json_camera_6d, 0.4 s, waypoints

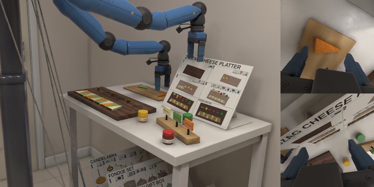R 266 -174 1608, -2 96 26, 30 26 -92, 94. L 125 -39 1880, -2 96 26, -60 20 -77, 85. Base. Camera 520, 2 -96 -26
{"right": {"position": [0.266, -0.174, 1.608], "rotation": [0.953, -0.058, 0.296, 0.301, 0.257, -0.918], "gripper": 0.094}, "left": {"position": [0.125, -0.039, 1.880], "rotation": [0.799, 0.173, -0.576, -0.601, 0.199, -0.774], "gripper": 0.085}, "base": [0.000, 0.000, 0.000]}

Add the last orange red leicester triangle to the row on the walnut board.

{"right": {"position": [0.266, -0.174, 1.608], "rotation": [0.953, -0.059, 0.296, 0.301, 0.257, -0.918], "gripper": 0.094}, "left": {"position": [0.122, 0.000, 1.889], "rotation": [0.800, 0.171, -0.575, -0.600, 0.197, -0.775], "gripper": 0.085}, "base": [0.000, 0.000, 0.000]}
